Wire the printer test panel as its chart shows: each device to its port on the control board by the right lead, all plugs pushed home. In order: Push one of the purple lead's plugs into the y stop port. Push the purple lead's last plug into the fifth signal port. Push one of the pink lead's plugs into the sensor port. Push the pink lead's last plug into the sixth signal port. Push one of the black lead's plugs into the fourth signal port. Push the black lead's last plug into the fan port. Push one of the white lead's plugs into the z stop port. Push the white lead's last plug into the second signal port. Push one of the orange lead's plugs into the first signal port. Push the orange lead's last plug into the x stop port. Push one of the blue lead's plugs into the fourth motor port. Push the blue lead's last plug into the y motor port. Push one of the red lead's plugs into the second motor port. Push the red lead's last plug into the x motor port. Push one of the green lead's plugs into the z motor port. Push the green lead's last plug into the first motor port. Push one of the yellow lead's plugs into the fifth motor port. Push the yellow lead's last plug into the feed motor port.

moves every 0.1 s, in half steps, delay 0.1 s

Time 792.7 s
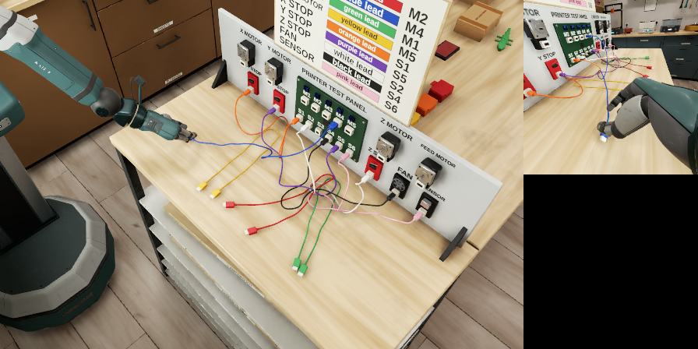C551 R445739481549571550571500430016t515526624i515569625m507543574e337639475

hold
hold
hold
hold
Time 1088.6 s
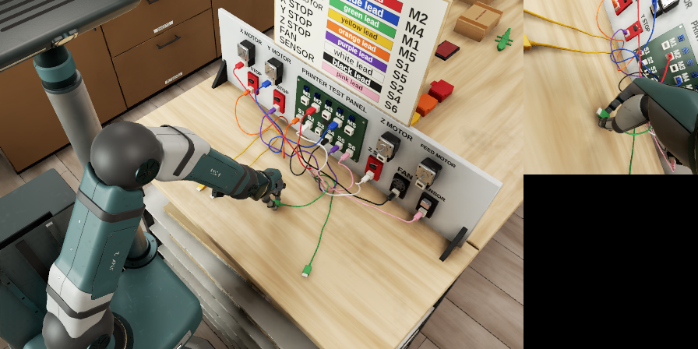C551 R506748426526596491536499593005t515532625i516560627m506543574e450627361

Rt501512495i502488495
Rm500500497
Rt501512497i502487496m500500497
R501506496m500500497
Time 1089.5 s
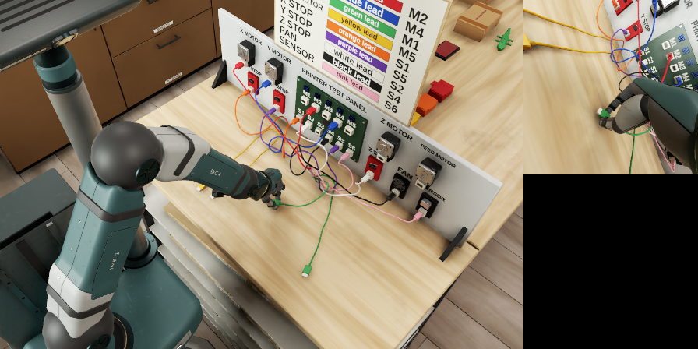C551 R506748426526596491536499593003t515534625i515560626m506544567e450627361

R506510499505520515500t501508498i502490497
R508510500509530521500t501507498i501491498m500500497
R511512502511534524500i501493498m500501499
R511512502513538524500t503508498i500495498
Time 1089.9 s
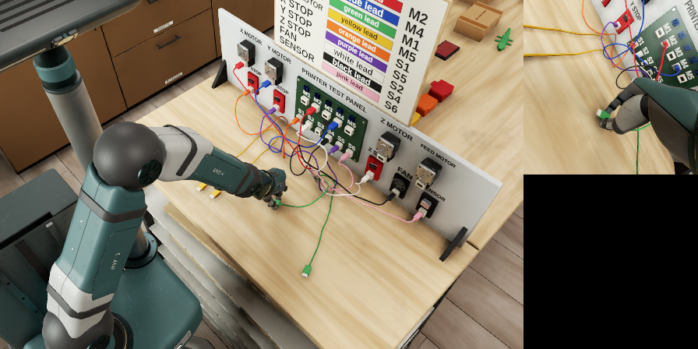C551 R506748427514599493550499586004t513532625i516558626m507544564e450628362

R510512500515540523500t505509498m500500502
R510512500517540521500i500497499
R511512502520540518500m500499502
R509512502522540518500
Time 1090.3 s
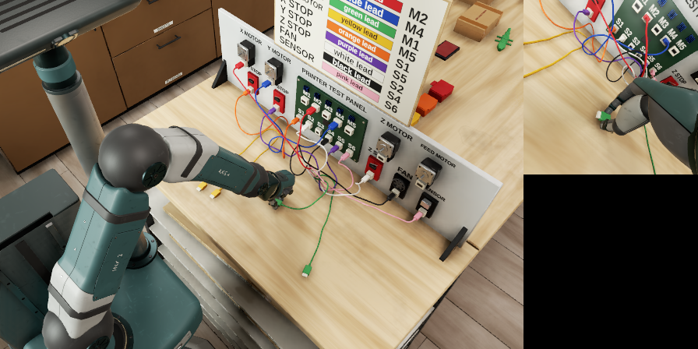C551 R508748427497600502572501569005t511531625i516558625m507544566e452628362

R508512500524540515500t506508498m500500501
R510512498526538515500m500500501
R510514498525538513500t503507499
R510514498527538512500m500500501
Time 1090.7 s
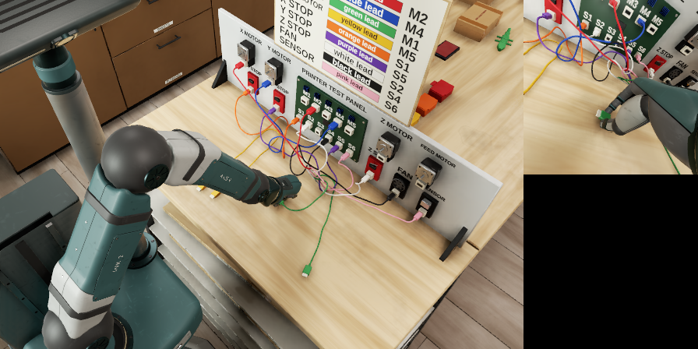C551 R509748428488597521588500547005t513532624i516559626m507544567e453629361

R508516498531536510500
R508518498532534507500
R508518498534534507500
R510520498536532506500
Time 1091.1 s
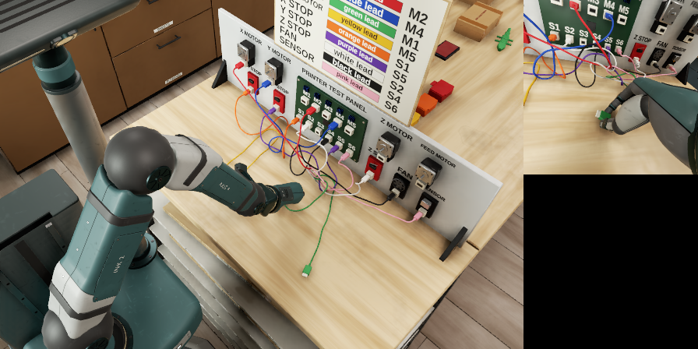C551 R510748428489591541596500526004t513532625i516559626m507544567e454629361

R511520495536530505500
R511520494537526502500
R511520494539524500500
R511520494541522499500
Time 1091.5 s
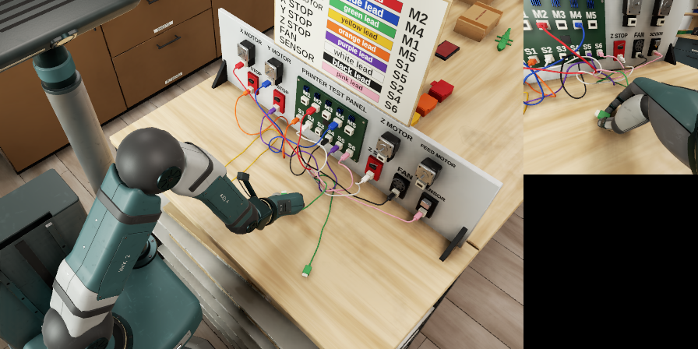C551 R512748428496576565600500506004t517532625i516559625m507544567e457632363

R513520493541520499500
R513520493540518497500
R511518494538514498500
R509516496530510498500
